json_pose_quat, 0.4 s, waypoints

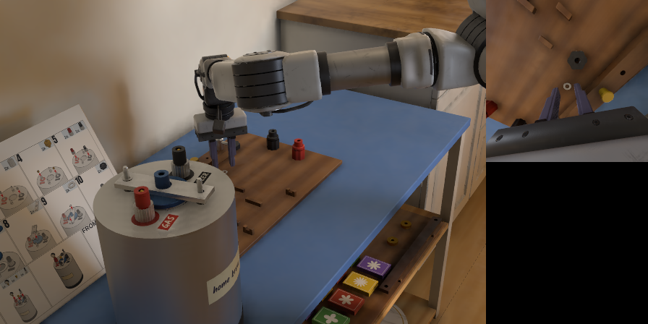R 785 -121 40, -1 0 -100, 79 62 -1, 28. Base. Camera 215 1001 776, 36 -78 -51, -92 -39 -5
{"arm": {"position": [0.785, -0.121, 0.040], "rotation": [0.003, -0.438, -0.899, 0.002], "gripper": 0.028}, "base": [0.000, 0.000, 0.000]}

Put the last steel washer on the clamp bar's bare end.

{"arm": {"position": [0.785, -0.121, 0.022]}}
